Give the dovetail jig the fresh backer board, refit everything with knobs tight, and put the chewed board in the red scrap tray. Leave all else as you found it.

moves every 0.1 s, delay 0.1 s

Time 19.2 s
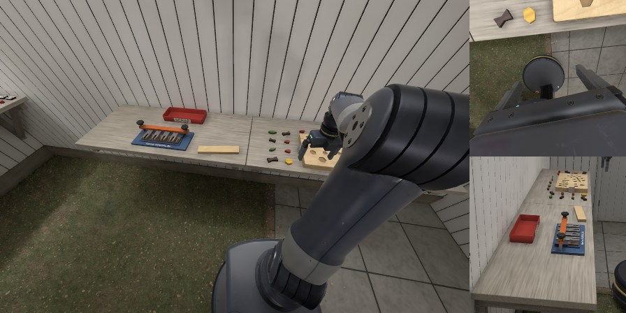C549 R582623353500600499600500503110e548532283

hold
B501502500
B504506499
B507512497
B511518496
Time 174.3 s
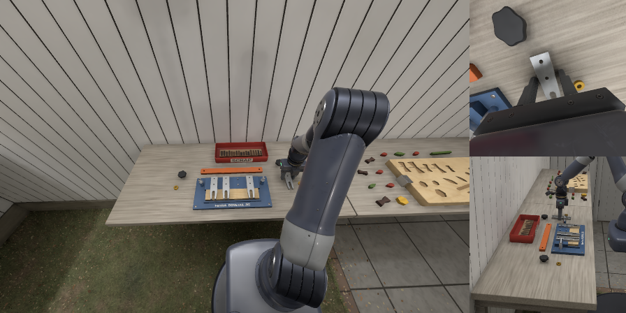C549 R569671362500600500600500503044e553546312

R500500500500500500460
R500500499500500500460
R500499499500500500467
hold
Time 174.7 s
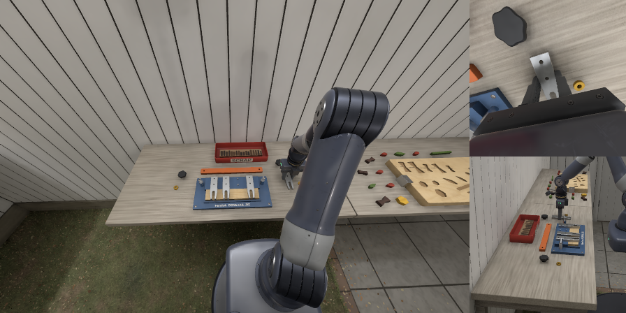C549 R569671362501600500600500503032e553546312

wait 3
R500493499
R500484499
R500469499
R497459499
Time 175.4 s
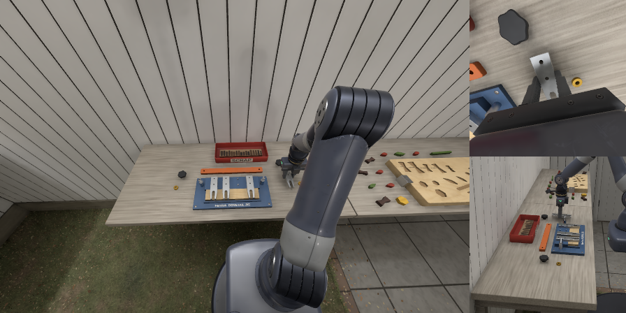C549 R569667361501600500600499503031e552544310

R485458496
R471467492
R458480488
R450493486
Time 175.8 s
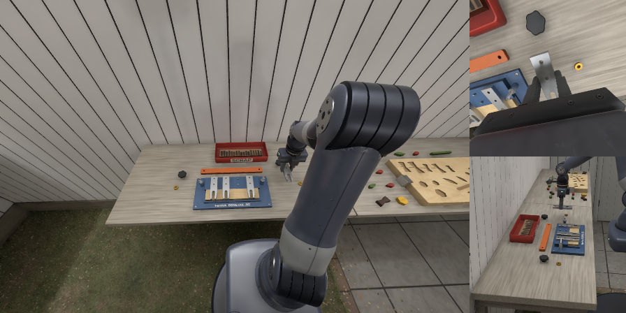C549 R560651360501600500600499502031e546537299

R445498485
R445499486
R445499486
R445500485
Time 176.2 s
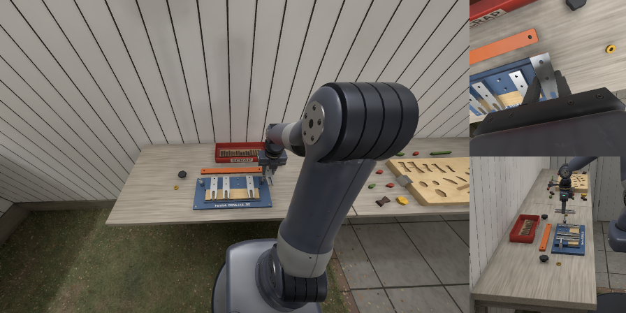C549 R537650354501600500600499502031e538534292

R446499486
R447501486
R455509488
R465518491
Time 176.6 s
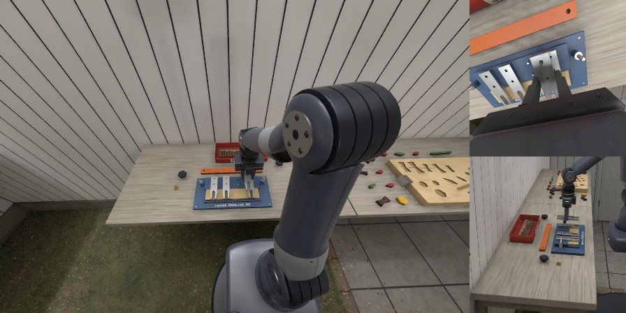C549 R514650348502600500600498503031e531533289

R479519495
R492515498
R499509499500500501500
hold
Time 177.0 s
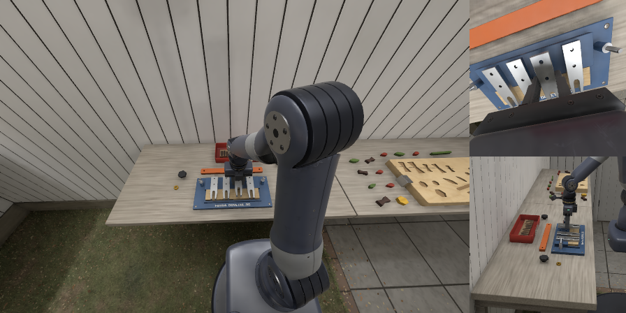C549 R506658346501600500600499502031e525536294

hold
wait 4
R501504499
R501509499
R501511499
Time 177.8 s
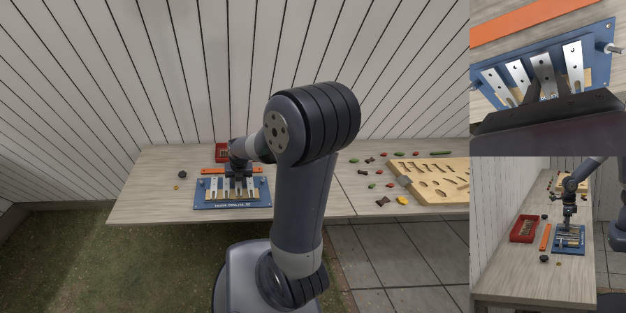C549 R506659346501600500600499503031e525536295

R501510499
R501506500
hold
hold
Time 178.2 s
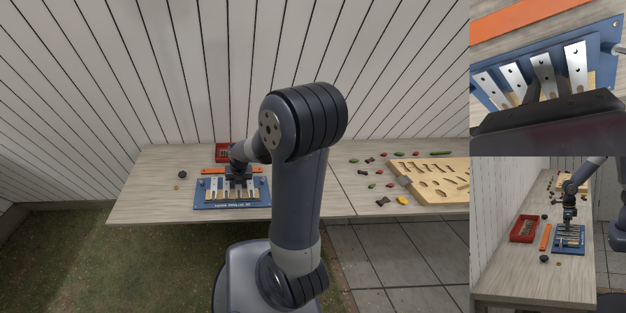C549 R506663346501600500600499502031e524537298

R500500499500500500513
hold
R501500500
hold
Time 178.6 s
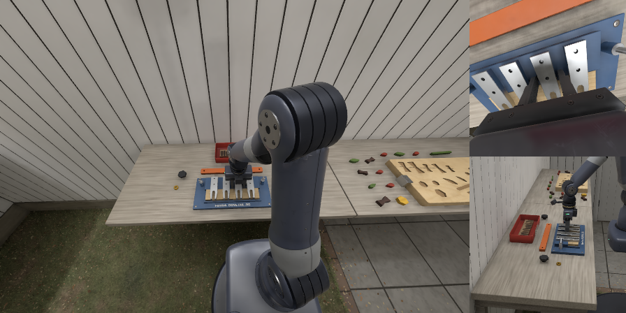C549 R506663346501600500600499502044e524537298

hold
hold
R500493500
R500485502500499500500
R498476510500497500500
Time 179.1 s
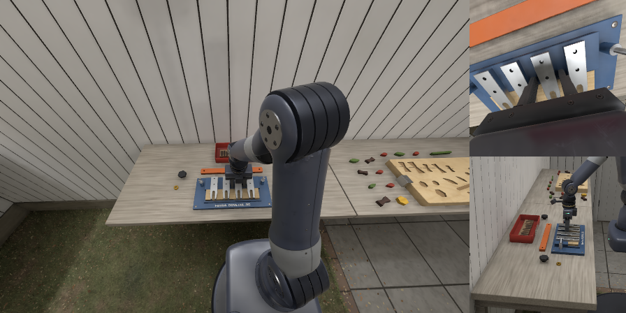C549 R506661346501600499600499503044e524537297

R495471521500494500500
R490477535500490501500
R487488545500488501500
R487496546500488500500
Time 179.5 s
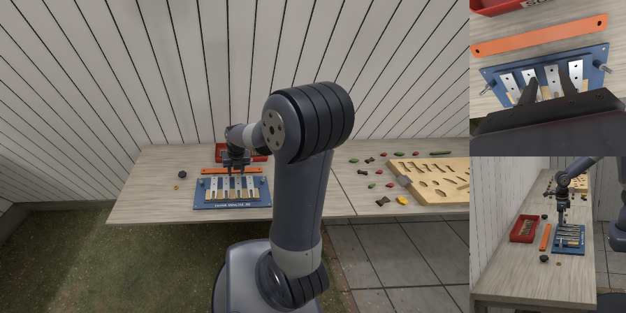C549 R503651358500600500599500514044e525537297

R489499540500489500500
R493503527500492500500
R497507512501496500500
R499505504
